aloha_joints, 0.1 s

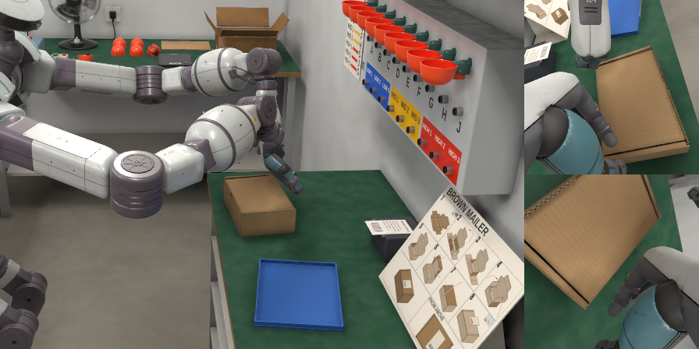R joints 110 35 -76 89 63 -71 -54, 902 -138 141, 59 -43 -69, 5 86 -50, 20, tips 22 30 153, 23 85 154, 9 54 92. L joints 102 28 -54 77 81 -93 -23, 827 96 171, -17 19 -97, -36 90 24, 8, tips 22 -38 153, 24 -77 155, 8 -55 93. Torso joints 383. Base. Camera 543 -1820 952, 14 90 -41, 99 -14 4
[1.788, 0.483, -0.941, 1.348, 1.414, -1.619, -0.406, 0.06, 0.022, -0.038, 0.153, 0.024, -0.077, 0.155, 0.008, -0.055, 0.093, 1.915, 0.618, -1.323, 1.557, 1.102, -1.234, -0.950, 0.16, 0.022, 0.030, 0.153, 0.023, 0.085, 0.154, 0.009, 0.054, 0.092, 0.383, 0.000, 0.000, 0.000]

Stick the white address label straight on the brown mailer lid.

[1.787, 0.482, -0.941, 1.347, 1.414, -1.619, -0.407, 0.07, 0.021, -0.038, 0.153, 0.023, -0.078, 0.155, 0.008, -0.054, 0.093, 1.920, 0.640, -1.349, 1.544, 1.093, -1.186, -1.122, 0.17, 0.022, 0.031, 0.153, 0.023, 0.083, 0.154, 0.009, 0.055, 0.093, 0.383, 0.000, 0.000, 0.000]
